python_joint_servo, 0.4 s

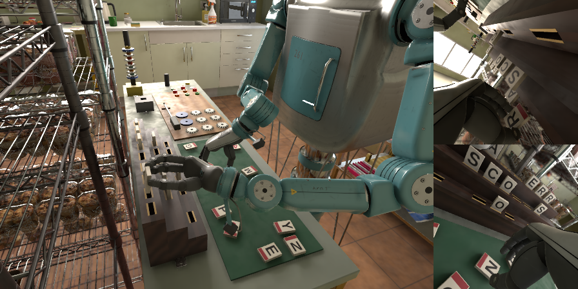R joints 28 -1 -66 94 -18 -105 88, 387 13 45, 1 0 -100, 88 -47 1, 38, tips 15 20 125, 21 74 126, 4 73 125. L joints 14 24 -25 89 -29 17 -42, 580 156 179, 98 2 17, -2 100 1, 28, tips 14 -23 124, 21 -67 126, 4 -67 126. Torso joints 353. Base. Camera 597 563 501, -30 -79 -53, -94 33 3
right.servo_j([0.489, -0.025, -1.158, 1.635, -0.319, -1.839, 1.532])
right.gripper.move(0.038)
right.move_thumb(0.015, 0.020, 0.125)
right.move_index(0.021, 0.074, 0.126)
right.move_middle(0.004, 0.073, 0.125)
left.servo_j([0.249, 0.414, -0.436, 1.556, -0.502, 0.298, -0.729])
left.gripper.move(0.028)
left.move_thumb(0.014, -0.023, 0.124)
left.move_index(0.021, -0.067, 0.126)
left.move_middle(0.004, -0.067, 0.126)
torso.move(0.353)
base.move(0.000, 0.000, 0.000)

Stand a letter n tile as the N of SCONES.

right.servo_j([0.473, -0.027, -1.164, 1.584, -0.330, -1.788, 1.555])
right.move_index(0.021, 0.073, 0.126)
left.servo_j([0.233, 0.345, -0.378, 1.473, -0.499, 0.417, -0.794])
left.gripper.move(0.013)
left.move_thumb(0.015, -0.028, 0.124)
left.move_index(0.021, -0.064, 0.125)
left.move_middle(0.004, -0.065, 0.125)
